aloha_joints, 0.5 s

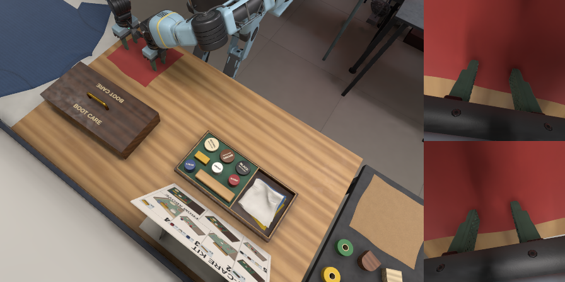R joints 97 62 -109 128 -114 71 -14, 335 -270 15, 0 0 -100, 100 -7 0, 45. L joints 110 -8 -119 92 89 -61 6, 353 -89 15, 0 0 -100, -100 7 0, 45. Torso joints 465. Base. Camera 918 523 969, -37 -19 -91, -57 82 6
[1.912, -0.138, -2.077, 1.607, 1.559, -1.063, 0.100, 0.41, 1.690, 1.082, -1.909, 2.237, -1.993, 1.232, -0.253, 0.41, 0.465, 0.000, 0.000, 0.000]

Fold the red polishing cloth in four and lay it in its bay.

[1.902, -0.141, -2.083, 1.597, 1.552, -1.060, 0.098, 0.41, 1.681, 1.078, -1.911, 2.228, -2.002, 1.224, -0.254, 0.41, 0.465, 0.000, 0.000, 0.000]
